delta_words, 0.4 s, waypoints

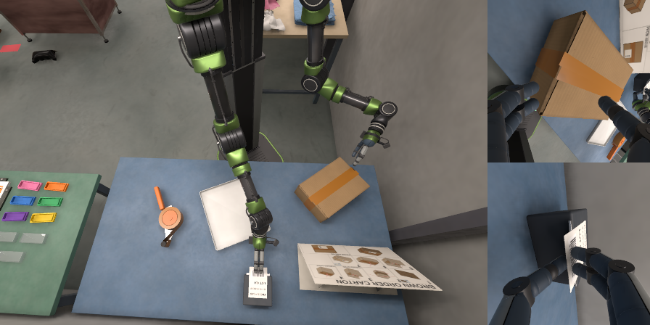R 36 1055 -13, -5 34 -94, -2 -94 -34, 2, tips 0 -8 145, 12 11 147, -12 11 147. L 507 953 455, -29 83 -47, -44 -56 -71, 75, tips 0 47 145, 12 -45 147, -12 -45 147. Base. Camera 1910, -2 91 42, 100 3 0

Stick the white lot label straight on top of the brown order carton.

R up 11 close 2t500518489i500482492m500482492 L right 0 open 1t500500500i500500500m500500499 B500500500
